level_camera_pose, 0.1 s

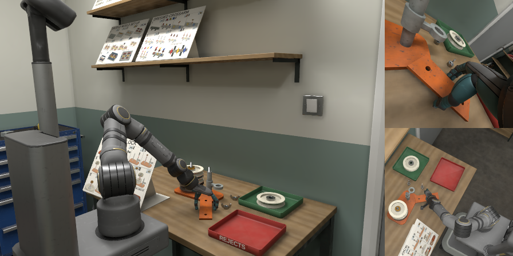R 43 559 1183, 3 100 8, 100 -3 -5, 63, tips 13 1 105, 18 77 105, 3 77 106. Base. Camera 574, 0 18 98, 100 2 0
R511640546503600508600497495063t500500500i500500500m500500500 B500500500

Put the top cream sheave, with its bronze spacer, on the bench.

R511636546503600508600497496063
